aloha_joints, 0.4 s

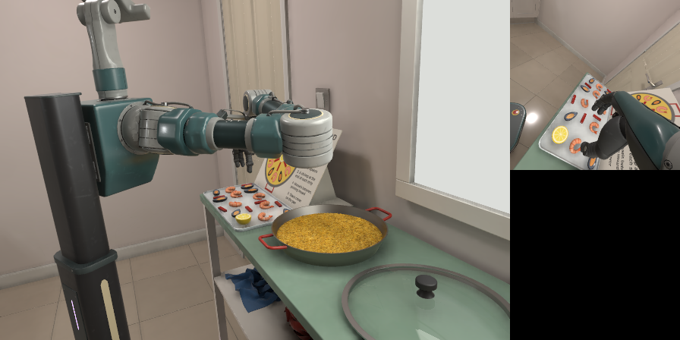R joints 76 80 -68 138 97 -61 -4, 361 -146 190, -1 0 -100, 49 87 0, 64, tips 15 8 124, 24 86 126, 6 86 125, -10 40 67, -21 39 60. Torso joints 704. Base. Camera -451 -848 475, 75 61 -27, 61 -79 -7
[1.324, 1.401, -1.181, 2.403, 1.700, -1.058, -0.071, 0.66, 0.015, 0.008, 0.124, 0.024, 0.086, 0.126, 0.006, 0.086, 0.125, -0.010, 0.040, 0.067, -0.021, 0.039, 0.060, 0.704, 0.000, 0.000, 0.000]

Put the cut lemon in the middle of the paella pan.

[1.191, 1.371, -1.378, 2.309, 1.719, -0.909, -0.545, 0.66, 0.015, 0.007, 0.124, 0.024, 0.086, 0.126, 0.006, 0.086, 0.125, -0.010, 0.040, 0.066, -0.021, 0.039, 0.060, 0.704, 0.000, 0.000, 0.000]
